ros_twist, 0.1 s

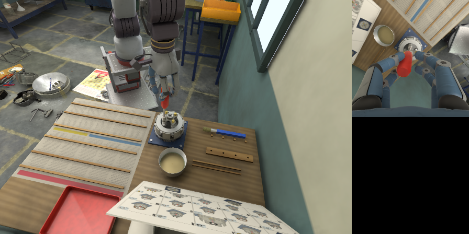R 843 -19 256, 1 0 -100, -99 -12 -1, 20, tips 18 -19 146, 18 17 147, -18 17 146, -18 -18 147. Camera 1223 -175 626, -56 31 -77, 43 90 5

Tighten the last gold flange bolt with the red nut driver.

twist: {linear: {x: 0.000, y: 0.000, z: 0.000}, angular: {x: 0.00, y: 0.00, z: 0.00}}
gripper: {position: 0.017}
thumb: {thumb_x: 0.006, thumb_y: 0.023, thumb_z: -0.010}
index: {index_x: 0.000, index_y: -0.033, index_z: -0.009}
middle: {middle_x: 0.000, middle_y: -0.043, middle_z: -0.007}
ring: {ring_x: 0.000, ring_y: 0.061, ring_z: -0.016}
